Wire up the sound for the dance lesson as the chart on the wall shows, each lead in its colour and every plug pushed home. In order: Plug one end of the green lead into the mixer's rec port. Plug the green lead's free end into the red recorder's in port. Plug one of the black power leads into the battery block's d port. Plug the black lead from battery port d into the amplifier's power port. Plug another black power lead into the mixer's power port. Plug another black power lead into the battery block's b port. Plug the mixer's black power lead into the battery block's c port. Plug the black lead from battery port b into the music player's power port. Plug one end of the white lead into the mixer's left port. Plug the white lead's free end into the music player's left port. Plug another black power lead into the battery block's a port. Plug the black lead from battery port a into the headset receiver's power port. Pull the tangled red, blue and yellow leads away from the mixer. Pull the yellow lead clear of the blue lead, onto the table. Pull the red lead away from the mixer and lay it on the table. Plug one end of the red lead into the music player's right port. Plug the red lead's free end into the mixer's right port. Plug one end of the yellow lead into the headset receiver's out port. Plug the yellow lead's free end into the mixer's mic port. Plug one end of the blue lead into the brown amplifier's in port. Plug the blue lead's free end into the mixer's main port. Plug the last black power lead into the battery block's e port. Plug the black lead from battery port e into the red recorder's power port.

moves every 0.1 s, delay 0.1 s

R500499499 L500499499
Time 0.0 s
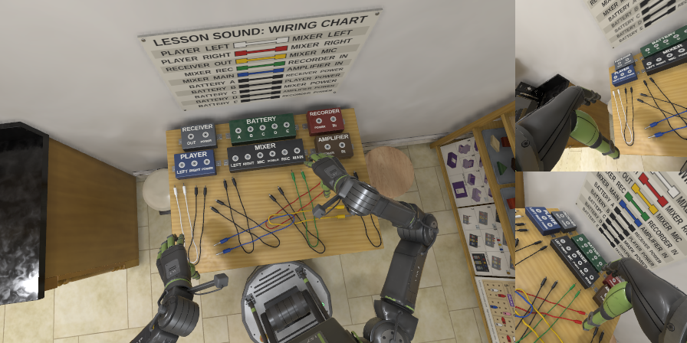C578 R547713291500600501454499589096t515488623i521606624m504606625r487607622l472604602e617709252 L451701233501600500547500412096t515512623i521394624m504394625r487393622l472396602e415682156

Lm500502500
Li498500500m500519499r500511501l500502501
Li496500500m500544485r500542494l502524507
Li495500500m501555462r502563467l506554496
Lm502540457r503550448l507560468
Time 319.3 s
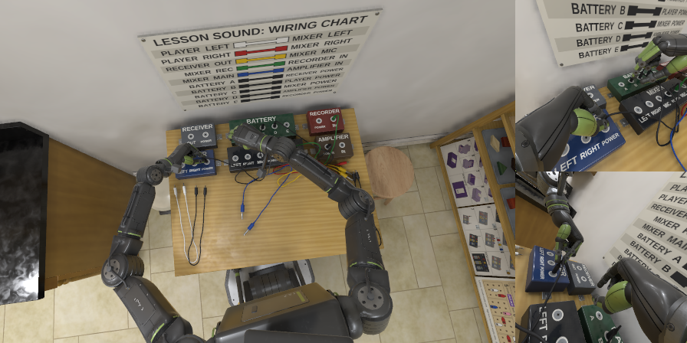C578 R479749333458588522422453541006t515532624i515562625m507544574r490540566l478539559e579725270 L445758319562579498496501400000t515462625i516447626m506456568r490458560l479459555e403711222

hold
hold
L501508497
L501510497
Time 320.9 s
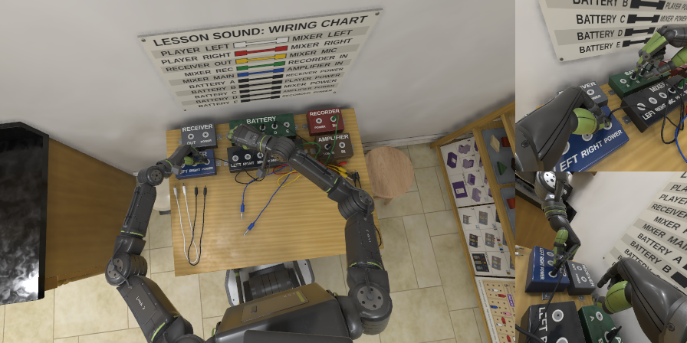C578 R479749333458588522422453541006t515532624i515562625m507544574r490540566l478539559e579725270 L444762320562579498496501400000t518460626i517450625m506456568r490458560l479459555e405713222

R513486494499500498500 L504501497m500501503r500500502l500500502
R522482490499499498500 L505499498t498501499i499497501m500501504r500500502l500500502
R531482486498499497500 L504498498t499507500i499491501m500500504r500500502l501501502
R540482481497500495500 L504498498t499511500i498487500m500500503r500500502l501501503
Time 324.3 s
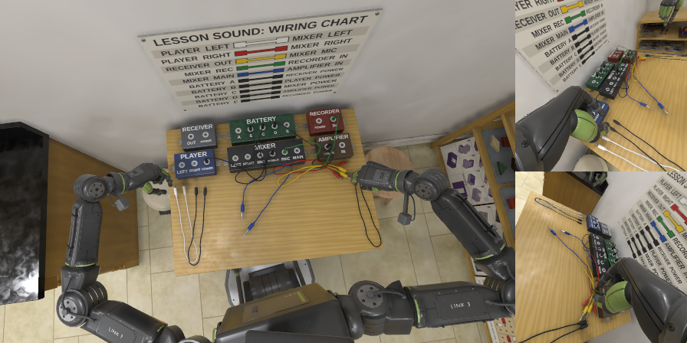C578 R582719285500600500409500542006t515532624i515562625m507544574r490540566l478539559e644668215 L426719285535591476443500418005t515468624i515439625m507456574r490460566l478461560e388692205

R463505497506496498500
R454507497508495498500
R445510497509493497500
R439511496510492497500
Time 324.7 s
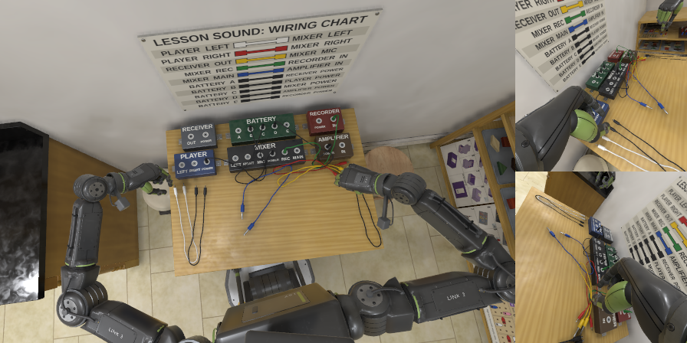C578 R567722285503600508407499537006t515532624i515562625m507544574r490540566l478539559e643676224 L426719285535591476443500418005t515468624i515439625m507456574r490460566l478461560e388692205

R436511497511493498500
R436510497511493498500
R436510496511493498500
R436511496511492498500
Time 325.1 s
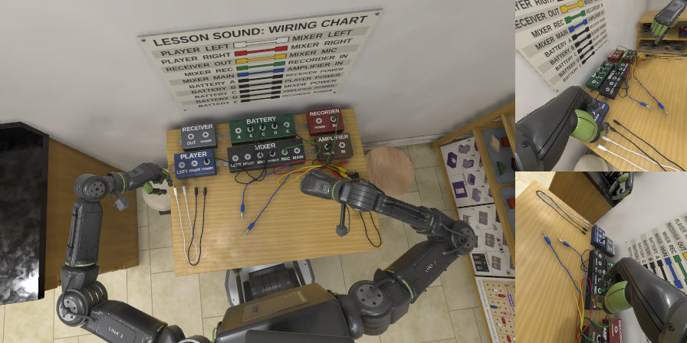C578 R540728285505597523403499526006t515532624i515562625m507544574r490540566l478539559e630701249 L426719285535591476443500418005t515468624i515439625m507456574r490460566l478461560e388692205

R437513495511492499500
R438513496512492499500
R438514496512492499500
R438515496511492500500
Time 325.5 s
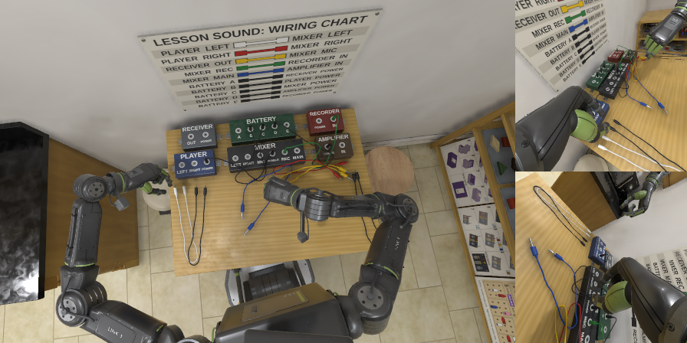C578 R512733285504592539401498514006t515532624i515562625m507544574r490540566l478539559e603717266 L426719285535591476443500418005t515468624i515439625m507456574r490460566l478461560e388692204

R439515497511493500500
R439516497512492500500 L501499499
R440517497512492501500
R441518497511492502500
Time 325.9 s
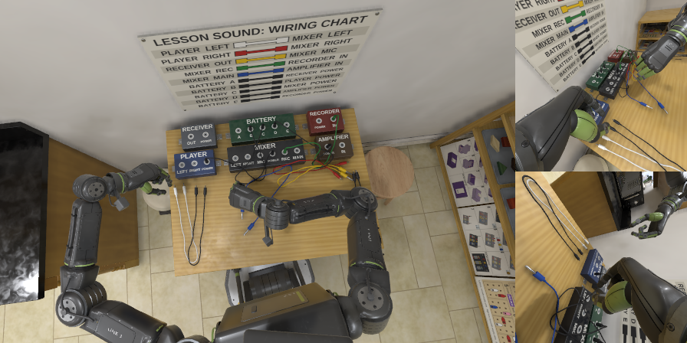C578 R484740284500584554400498503006t515532624i515562625m507544574r490540566l478539559e578724271 L426719285535591476443500418005t515468624i515439625m507456574r490460566l478461560e388691204

R441519497511492502500e455507496
R441521498511492501500 Le500497501
R443522498511492502500
R445523498510492502500
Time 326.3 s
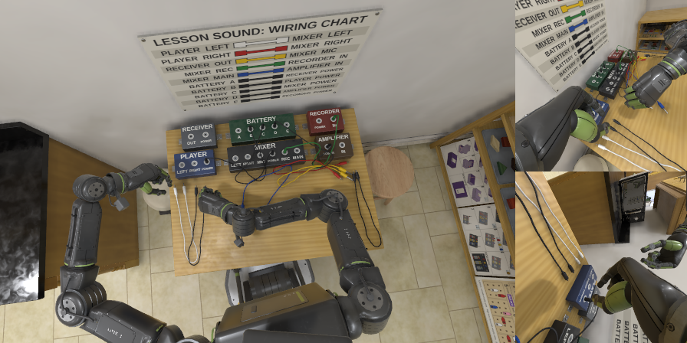C578 R457748284492574566400497491006t515532624i515562625m507544574r490540566l478539559e557727269 L426720284535591476443500418005t515468624i515439625m507456574r490460566l478461560e388691204

R453523498508493502500
R463522499507495502500e472494494
R474520499506496502500e479488500
R482517501504496501500e484490500
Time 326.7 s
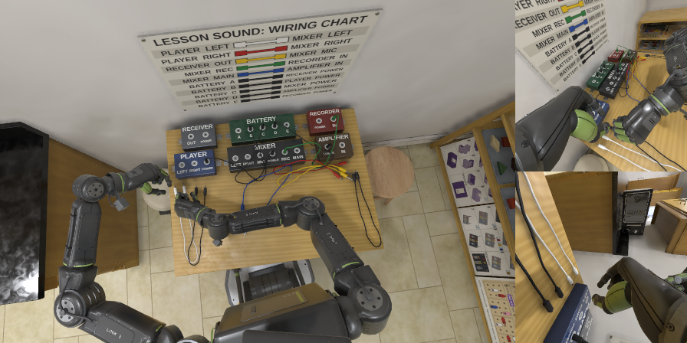C578 R435757283484565574402497482006t515532624i515562625m507544574r490540566l478539559e541728264 L425720284535591476443500418005t515468624i515439625m507456574r490460566l478461560e388691204

R490515501e490496498
R496512500501499501500e495502496
R500507500
hold
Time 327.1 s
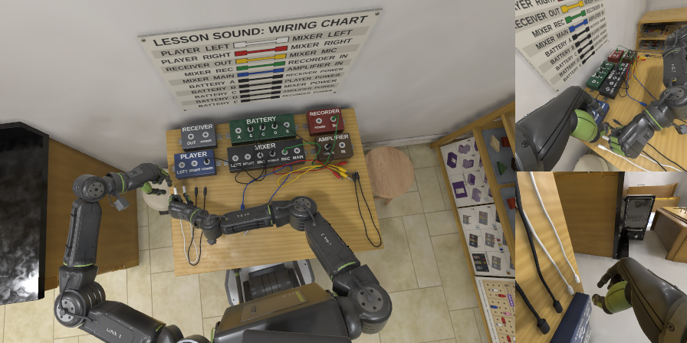C578 R429763284481562576402497478006t515532624i515562625m507544574r490540566l478539559e536726263 L426720285535591476443500418005t515468624i515439625m507456574r490460566l478461560e388691204

hold
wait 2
R502499500
R502499501
hold
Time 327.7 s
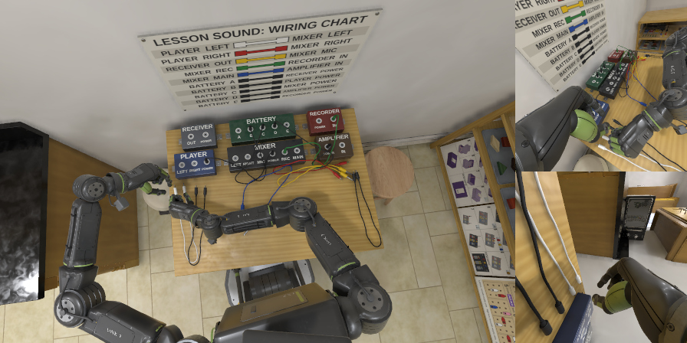C578 R429764284480561576403496478006t515532624i515562625m507544574r490540566l478539559e536726263 L426719285535591476443500418005t515468624i515439625m507456574r490460566l478461560e388691204

hold
hold
R502505501
R502513502
R502519501
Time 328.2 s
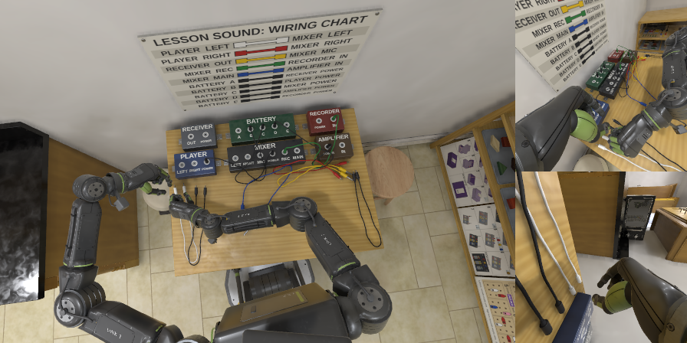C578 R429765285480561576403496478006t515532624i515562625m507544574r490540566l478539559e536726263 L426719285535591476443500418005t515468624i515439625m507456574r490460566l478461560e388691204

R501520500500501500500
R501521500
R501521499
R501517499
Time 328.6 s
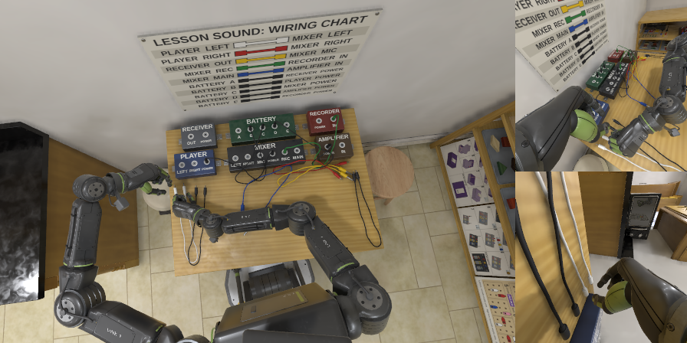C578 R429774286481562576402497479006t515532624i515562625m507544574r490540566l478539559e536731259 L426720285535591476443500418005t515468624i515439625m507456574r490460566l478461560e388691204

R501511499
R502507499
R501505499
R501504500
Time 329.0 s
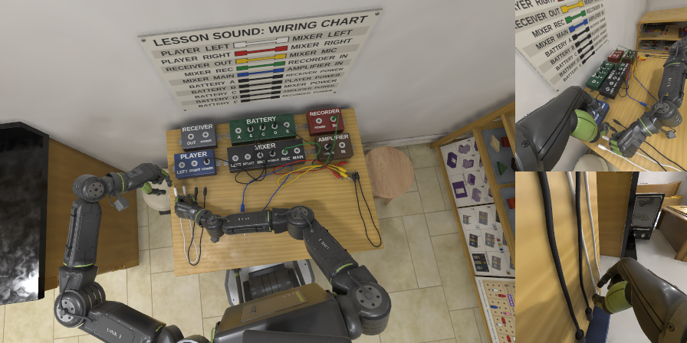C578 R429780285481562577402496479006t515532624i515562625m507544574r490540566l478539559e535733256 L426719285535591476443500418005t515468624i515439625m507456574r490460566l478461560e388691204

R501502500
hold
hold
R501502500
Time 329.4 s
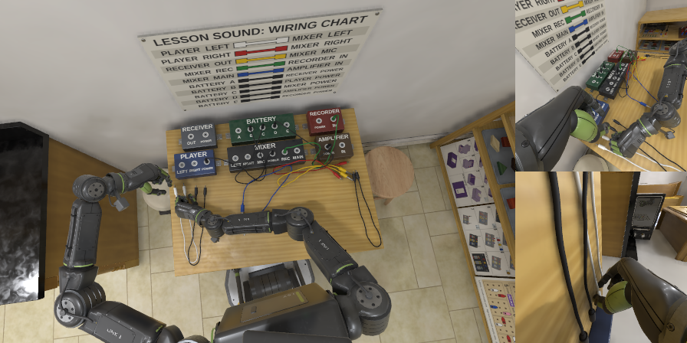C578 R429782285481562577402496479006t513532624i515562625m507544574r490540566l478539559e535734256 L426719284535591476443500418005t515468624i515439625m507456574r490460566l478461560e388691204

Rt502505500i501496500
R502502500
Ri500495500
Rt502505500i501494500
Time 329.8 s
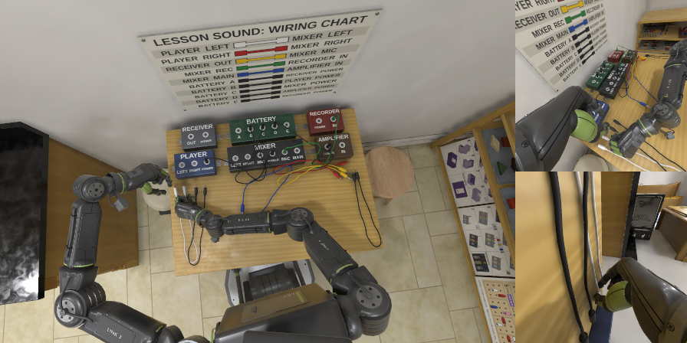C578 R429782285481561577402496479002t513535624i515560626m507544574r490540566l478539559e535734256 L426719284535591476443500418005t515468624i515439625m507456574r490460566l478461560e388691204

Rt502505500i501493500
Ri501492499
Rt501505500i501492499
Rt501502499
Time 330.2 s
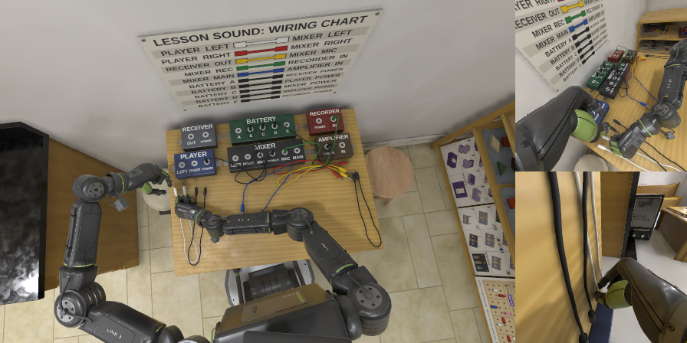C578 R429782285480561577402496478000t514539624i516557627m507544574r490540566l478539559e535734256 L426719284535591476443500418005t515468624i515439625m507456574r490460566l478461560e388691205

Rt502507498i502487496m500500499r500500499l500500499
Rt502512496i503482494m500500497r500500497l501500497
Rt502514495i503481493
Rm500500497r500500497l501501497
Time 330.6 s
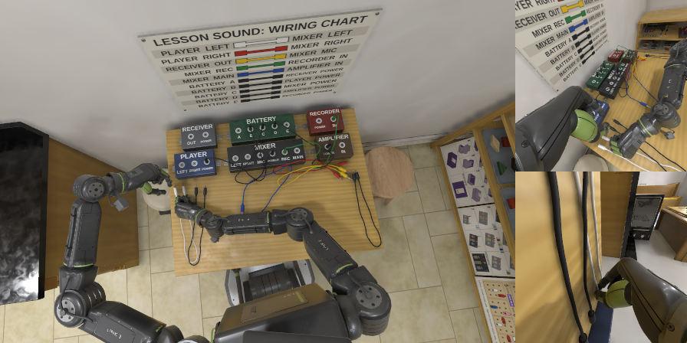C578 R429782285480561577402496478000t514541624i516555626m507544572r490540564l479539558e535734256 L426719284535591476443500418005t515468624i515439625m507456574r490460566l478461560e388691205

Rm500500497r500500497l501500498
Rm500500497r500500497l500500498
Rm500500497r500500497l500500498
Ri503482493m500500497r500500497l500500498
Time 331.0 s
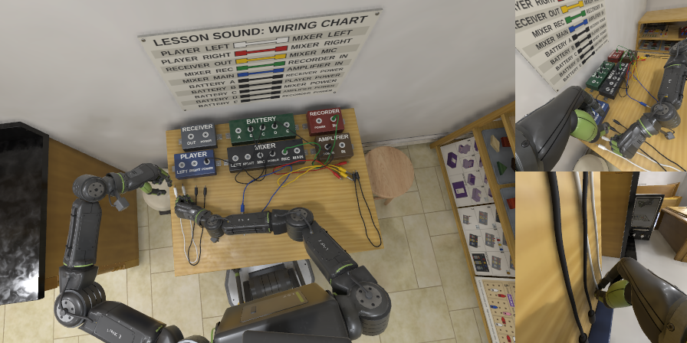C578 R429782285480561577402496478000t514542624i516554626m507544569r490540561l479540555e535734256 L426719284535591476443500418005t515468624i515439625m507456574r490460566l478461560e388691205

R503501500t502513495m500500497l500501498
R503499500m500500497r500501498l500501498
R503496500i503482493m500500497
R503492500m500501498r500501499l500501499
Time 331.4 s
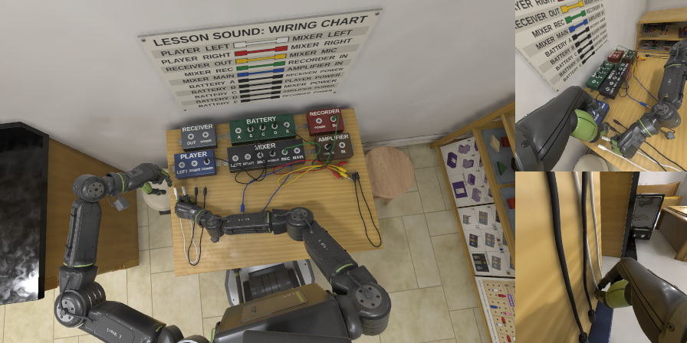C578 R429781285481562576402496479000t514542624i516553626m507544565r490540558l479541552e535734256 L426720285535591476443500418005t515468624i515439625m507456574r490460566l478461560e388691205

R502489500t502509497i503487496m500501498r499501499l500501499
R501488500t501506498i501491497m500501499
R501487499i501491497m500500501r500502500e499492506
R501488499l500500501
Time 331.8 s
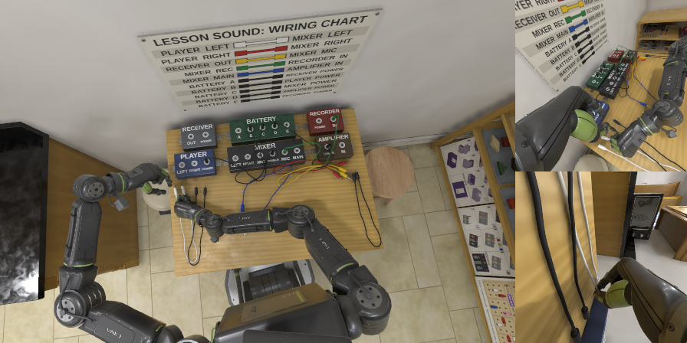C578 R429777285481562576402496479000t515541624i516553626m507545563r490541557l478542551e536733257 L426719285535591476443500418005t515468624i515439625m507456574r490460566l478461560e388691204

R501493499r500501501
Rm500500501l501499501
hold
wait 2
R501495500 L500503500503504503500t500497500i500503500
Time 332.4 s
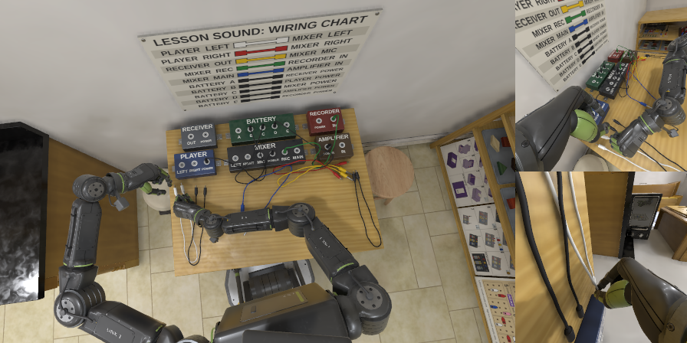C578 R429775285481562576402496479000t514541624i516553626m507545565r490543558l479541552e536731259 L426720285535591476443500418005t515468624i515439625m507456574r490460566l478461560e388691204

R502492500 L499508501505508506500t500496500i501504500
R502490499 L498514501508511509500i501505500
R502488499 L497518501510513511500t499500500i500501500
R503484498501501500500 L496523501513516512500t500496499i500505499m500500499r500500499l501500499
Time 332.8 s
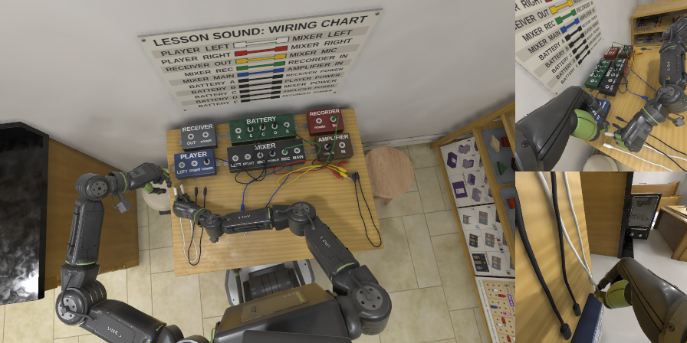C578 R430773286481562576402496479000t514541624i516553626m507545565r490543558l479541552e536730260 L424724285525595479435501424000t515464624i516442625m507456574r490460566l478461560e388691205

R505479497501503500500 L495528501516518512500t500498500i500501500m499500500r500501500l501500500
R509475496502505501500 L494531501518519512500t501497499i501504499m500500499r500500499l500500499
R514472494504507500500 L494532501519519511500t500500501i500499501m500500501r500500501l500501500
R521472490505511500500i502490497e503499502 L494535501518518509500t500498499i500504499m500500499r500499500l500500499
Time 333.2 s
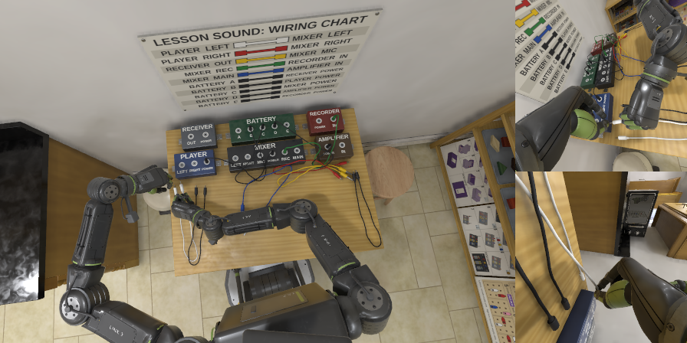C578 R431765285484560578402496483000t514541624i516553626m507545565r490543558l479541552e537728262 L421736287504600498417502444000t515462624i516445625m506456574r490460566l479461559e388696203

R528474488507514500500t502508497i502488496r500500499 L494537501518517507500t500492498i501509497m500500497r500499498l500499498
R533480486509517499500t501510497i502487496m500500499l500501499 L494536500516515505500t500501500i500498500m500500501r500500501l500500501
R535487484509519498500t501512496i502486495r500500498 L496533500513512504500t500502501m500500502r500500501l500500501e501513493
R533492484509518498500t502513495i503485494m500500498 L498528500509508503500m500500502e501509495
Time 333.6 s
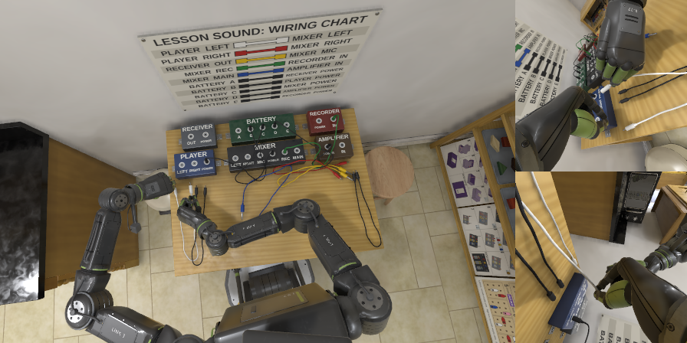C578 R443754280500552585400497501000t514540624i516552626m507545565r490543557l479541552e539730261 L417752289495597524406503467000t515460623i517448625m506457572r490459565l478461558e388703198

R529496486508517497500t502515495i503484494 L499522499505505502500
R524499489507514497500r500501499e494511486 L500517499503503500500
R518500492505510498500i501483493e497513484 L501512500
R511501495503506499500t500512495i500485494e499510489 L501506500
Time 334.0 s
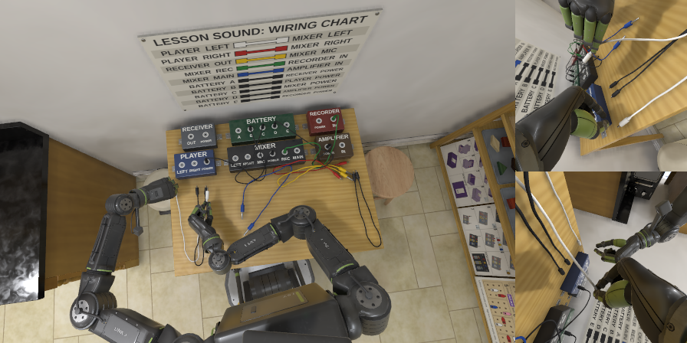C578 R456752275522542588403499525000t516541624i519553626m507545563r490543556l478542551e537735256 L416763289495594534403503476000t515462624i516444625m506456574r490460566l478461559e389706197

Rt499511496i499486495 L501501499
Rt499506498i499491497
Rm500500501r500499501
Rm500500502l500499501
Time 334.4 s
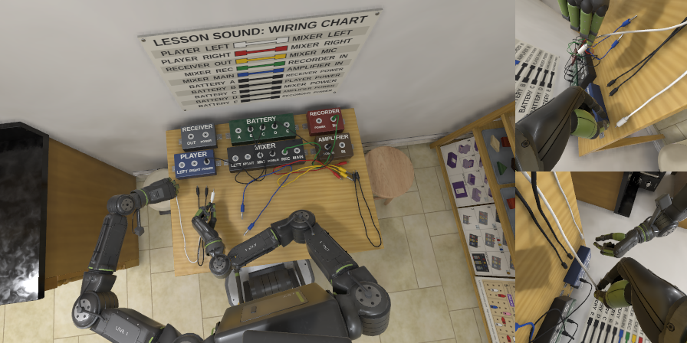C578 R459752274527539588405499530000t514541624i516553626m507545563r490543556l478542551e537737254 L416765289495594534403504476000t515462624i516444625m506456574r490460566l478461559e389707197

Rr500499501
L502498500
Rr500500501
hold
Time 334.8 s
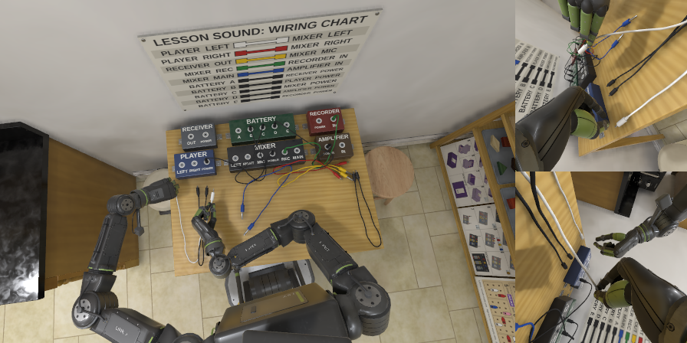C578 R459752274527539588405499530000t514541624i516553626m507545564r490542557l478541552e537737254 L416765289495594534403504476000t515462624i516444625m506456574r490460566l478461559e389707197

hold
L501503499
L501509500500501501500
L501514500
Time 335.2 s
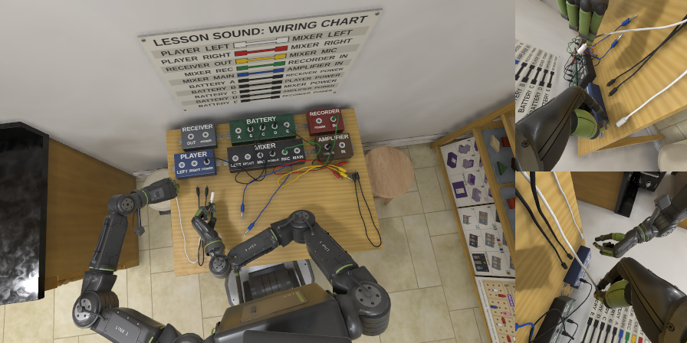C578 R459752273527539588405499530000t514541624i516553626m507545564r490542558l478541552e537737254 L416766290495594534403503476000t515462624i516444625m506456574r490460566l478461559e389708197

R501499499 L501516500500501500500
L500516500
L500515500500501500500
L501512500
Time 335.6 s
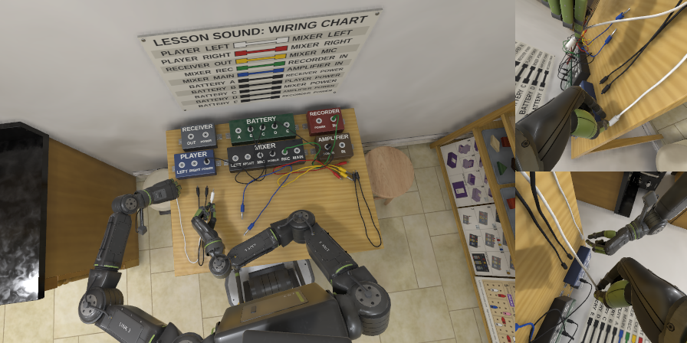C578 R459752273527539588405499530000t514541624i516553626m507545564r490542558l478541552e537737254 L415773290495594534403503477000t515462624i516444625m506456574r490460566l478461559e391711199

L501508499
L501505499
L501504500
hold
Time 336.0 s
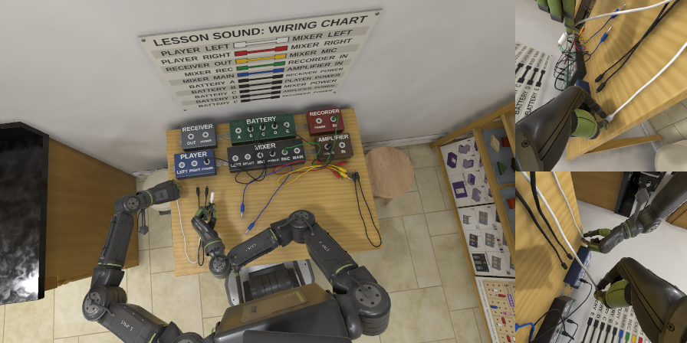C578 R459752273527539588405499530000t514541624i516553626m507545564r490542558l478541552e537737254 L415777290495594534402503478000t515462624i516444625m506456574r490460566l478461559e392713200

hold
L502499499
hold
hold
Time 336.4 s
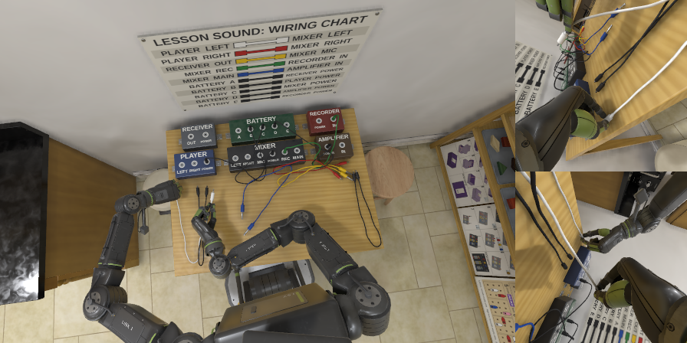C578 R459752273527539588405499530000t514541624i516553626m507545564r490542558l478541552e537737254 L415778290495594534403503478000t515462624i516444625m506456574r490460566l478461559e392713200

hold
R505494508 L501500499
R509491518500501500500 L501501499
R514491530499503500500
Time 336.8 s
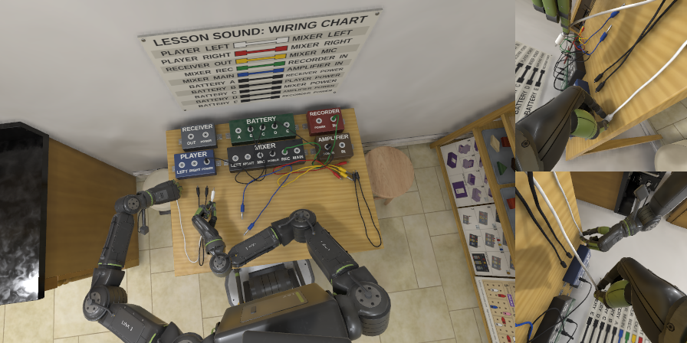C578 R460751276527539588405499530000t514541624i516553626m507545564r490542558l478541552e538737254 L415778290495594534403503478000t515462624i516444625m506456574r490460566l478461559e392713200

R517493539499504500500 L502500500
R520494547500504500500
R523494554500504500500e525487520
R525495558499504500500e525486519
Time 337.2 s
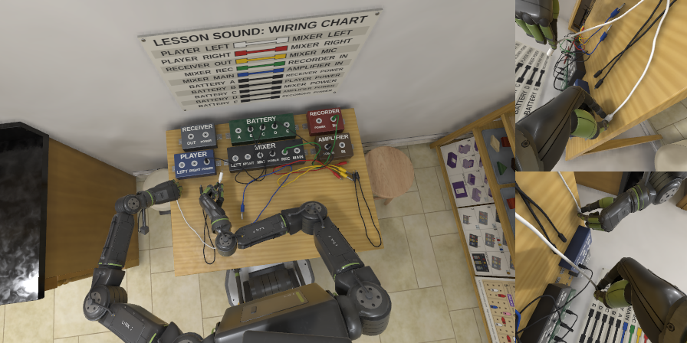C578 R467748294533540586407500535000t514541624i516553626m507545565r490542558l478541552e545734261 L415778290495594534403503478000t515463624i516444625m506456574r490460566l478461559e392714200

R525496558499505501500e523487516
R522498550500504501500t502508498i502490497 Li499501500
R519498543500503500500t501507498
R515498533500503500500t502508497i502489496 Lt501499501
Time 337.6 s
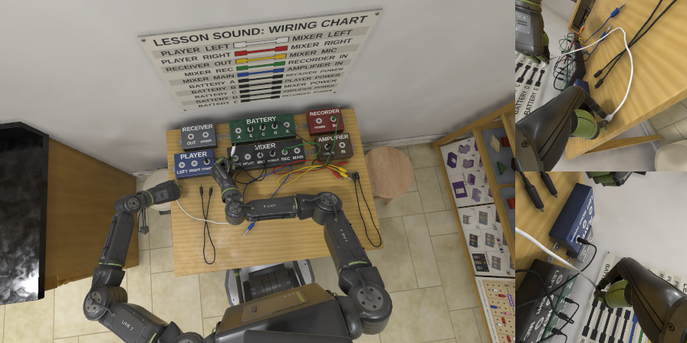C578 R477747318538541583409500541000t515541624i517553626m507545565r490542558l478541552e555729268 L415778290495594534403503478000t515463624i516444626m506456574r490460566l478461559e392713200

R512497524499503501500t501507498i501491497 L501499499
R506495513496503503500 L501494499
R502491504492504505500 L502489500t501504500i499495500
R500489499488506507500 L501484500t500506500i499494500
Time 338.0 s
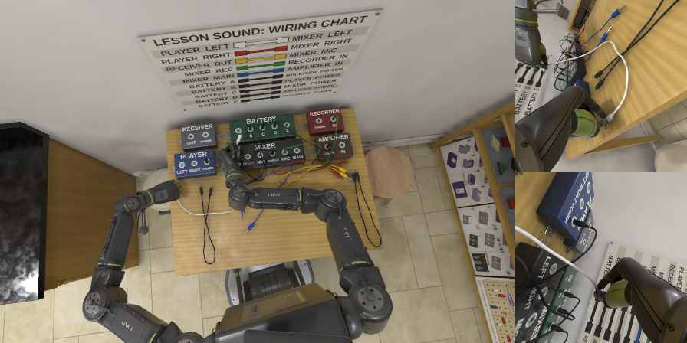C578 R481746327541546579411499546000t515541624i517553626m507545565r490542558l478541552e558726270 L416777290495594534402503478000t515462625i516444626m506456574r490460566l478461559e392713199

R500489498484508509500 L501480500t500505499
R500491498481510512500 L503476502500498499500
R501492499479511515500e489494502 L506473505499496497500i500499500
R501493500477512517500 L509470509498493495500t500501500
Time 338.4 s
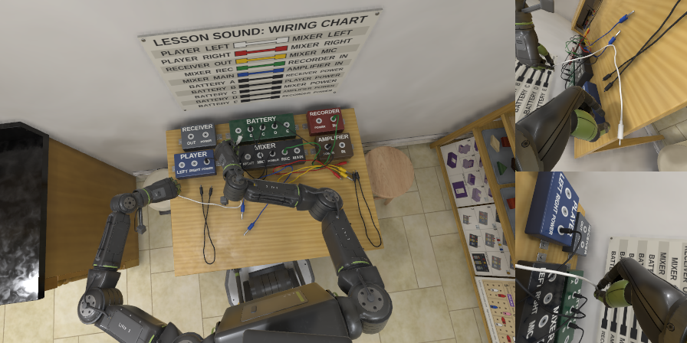C578 R481743326541570559418499558000t515541624i517553626m507545565r490542558l478541552e554725270 L416768291496594533403504476005t515467624i515439626m506456574r490460566l478461559e391710199

R502493501477513519500 L511470512498490494500e499490507
R502495500478514521500 L514471515498488492500e500491508
R503496499478514522500 L515474516498486491500
R503498499480513523500 L517478517498484490500
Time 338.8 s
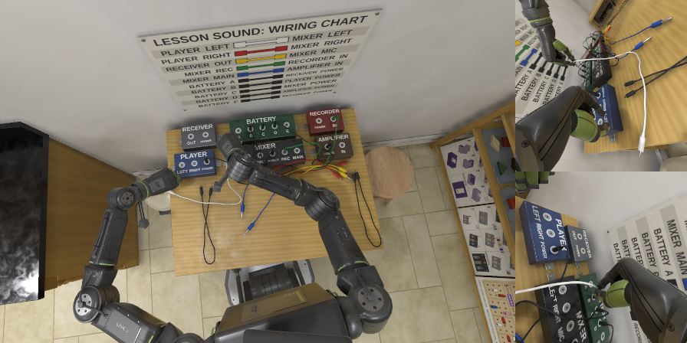C578 R480742324524594523432499573000t515541624i517553626m507545565r490542558l478541552e551724270 L421756297501595530409514461005t515468624i516439625m506456574r490460566l478461559e390706201

R503500499481513524500 L518481518499484489500
R504502499483513524500e515508498 L518484518500484489500
R504503499484513525500e526504502 L518486519501483489500
R505505499485513525500t501507498i501489497e530506499 L519490519502483489500
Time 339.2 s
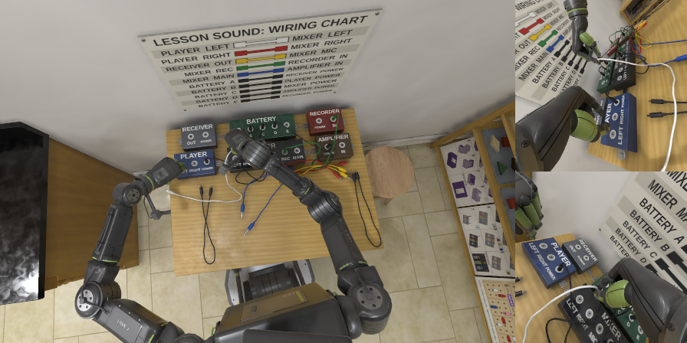C578 R479743323490599495448499585000t515541624i517553626m507545565r490542558l478541552e554728268 L428748305510595530425527440005t515468624i516439625m506456574r490460566l478461559e391706204

R505507498487512524500e524515491 L519493518503484489500
R504508497490511522500i502490497e516521485 L518496517503484489500
R503510497493509519500 L516499515503485490500
R502511498495507514500 L514501513504487492500
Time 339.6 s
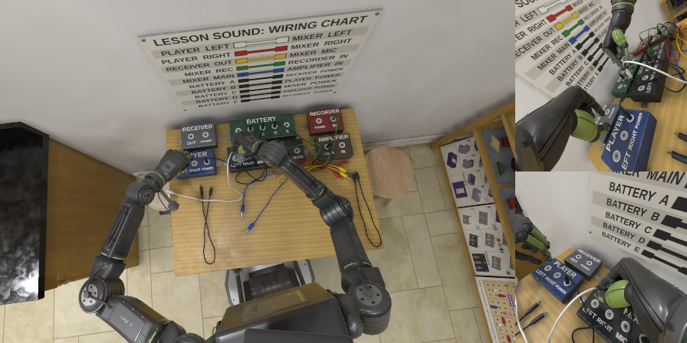C578 R479746322455587483464500593000t515541624i517553626m507545565r490542558l478541552e565734265 L436746314517591537447540425005t515468624i516439625m506456574r490460566l478461559e392707206

R502512498496505510500 L512504511504489493500e504502507
R501511498498503507500 L510508507503492495500
R501511499499502504500 L508509504502495497500
R502506499 L504506501
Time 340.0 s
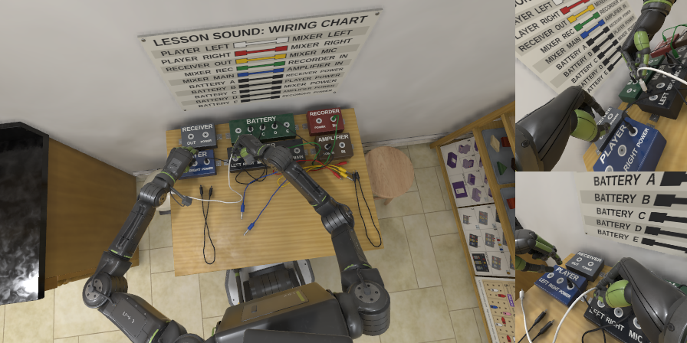C578 R479751321442579482470500595000t515541625i517553626m507545565r490542558l478541552e567741259 L440749318520588543462548421005t515468624i516439625m506456574r490460566l478461559e394708209

L501501500
R501499499
hold
hold
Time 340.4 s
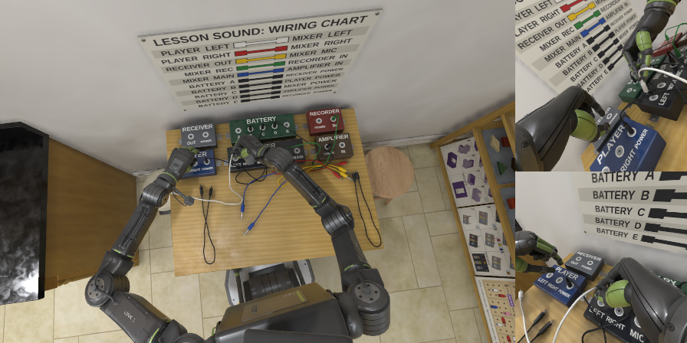C578 R479752321441579482471500596000t515541625i517553626m507545565r490542558l478541552e568742258 L441750319520587544463548421005t515468624i516439625m506456574r490460566l478461559e395710209

hold
hold
hold
R500498498
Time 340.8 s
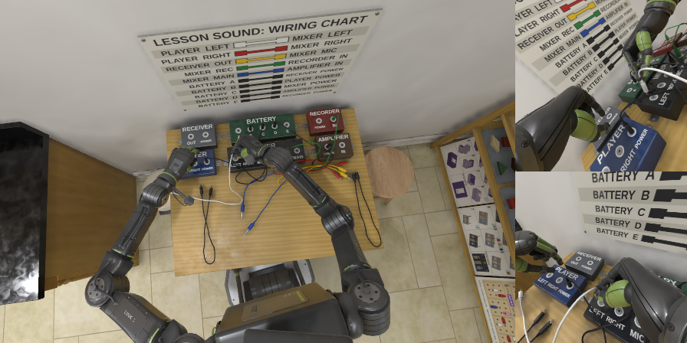C578 R479752321441579482471500596000t515541625i517553626m507545565r490542558l478541552e568742258 L441750319520588544463548421005t515468624i516439625m506456574r490460566l478461559e395710209

hold
R501499499
hold
R502500499 L504499496500498500500
